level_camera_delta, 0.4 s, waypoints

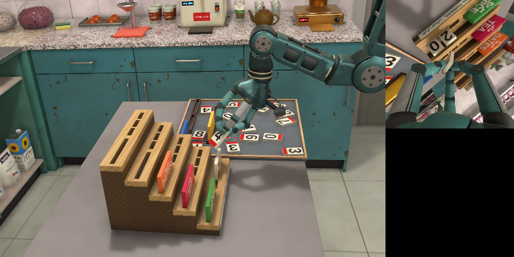R 49 508 972, -65 72 -26, -65 -70 -30, 6, tips 0 -16 153, 8 5 150, -8 5 150. Base. Camera 644, -3 46 89, 100 6 0

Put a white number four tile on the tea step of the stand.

R478495472537417505494t500511495i496495498m505494497 B500500500
